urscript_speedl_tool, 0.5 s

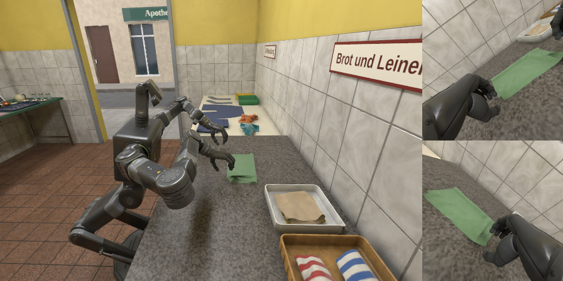R 44 522 851, 21 97 9, 97 -22 14, 45, tips 15 17 124, 21 77 125, 4 77 125, -12 77 122, -28 79 109. L 43 524 1132, 24 96 -17, -94 27 20, 21, tips 15 -29 124, 21 -65 125, 4 -64 125, -13 -65 121, -28 -67 109. Base. Camera 604, -1 41 91, 100 3 0

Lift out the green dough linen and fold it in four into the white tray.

speedl(in_tool([0.037, 0.054, -0.029, 0.04, -0.15, 0.60]), a=5) # right
rq_move(134) # right
set_thumb([0.000, 0.000, 0.000]) # right
set_index([0.000, 0.000, 0.000]) # right
set_middle([0.000, 0.000, 0.000]) # right
set_ring([0.000, 0.000, 0.000]) # right
set_little([0.000, 0.000, 0.000]) # right
speedl(in_tool([-0.046, 0.017, -0.063, -0.02, 0.01, -0.04]), a=5) # left
rq_move(199) # left
set_thumb([0.000, 0.000, 0.000]) # left
set_index([0.000, 0.000, 0.000]) # left
set_middle([0.000, 0.000, 0.000]) # left
set_ring([0.000, 0.000, 0.000]) # left
set_little([0.000, 0.000, 0.000]) # left
set_base([0.000, 0.000, 0.000])
